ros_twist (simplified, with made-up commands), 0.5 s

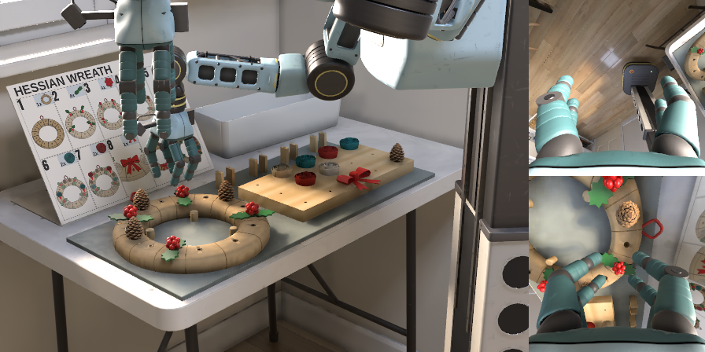R 448 -337 106, 2 -1 -100, 64 -77 2, 39, tips 18 -27 131, 19 28 131, -19 24 130, -19 -25 130. L 428 307 442, 0 0 -100, 0 -100 0, 112, tips 19 66 131, 19 -66 131, -19 -66 131, -19 66 131. Base. Camera 341 1298 754, -4 -93 -37, -100 5 -1

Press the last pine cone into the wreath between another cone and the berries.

right_twist: {linear: {x: -0.220, y: -0.103, z: 0.000}, angular: {x: -0.01, y: 0.01, z: 0.34}}
right_gripper: {position: 0.040}
right_thumb: {thumb_x: 0.000, thumb_y: 0.000, thumb_z: 0.000}
right_index: {index_x: 0.000, index_y: 0.000, index_z: 0.000}
right_middle: {middle_x: 0.000, middle_y: 0.000, middle_z: 0.000}
right_ring: {ring_x: 0.000, ring_y: -0.002, ring_z: 0.001}
left_twist: {linear: {x: -0.001, y: -0.001, z: 0.001}, angular: {x: 0.00, y: 0.00, z: 0.00}}
left_gripper: {position: 0.112}
left_thumb: {thumb_x: 0.000, thumb_y: 0.000, thumb_z: 0.000}
left_index: {index_x: 0.000, index_y: 0.000, index_z: 0.000}
left_middle: {middle_x: 0.000, middle_y: 0.000, middle_z: 0.000}
left_ring: {ring_x: 0.000, ring_y: 0.000, ring_z: 0.000}
cmd_vel: {linear: {x: 0.000, y: 0.000}, angular: {z: 0.000}}
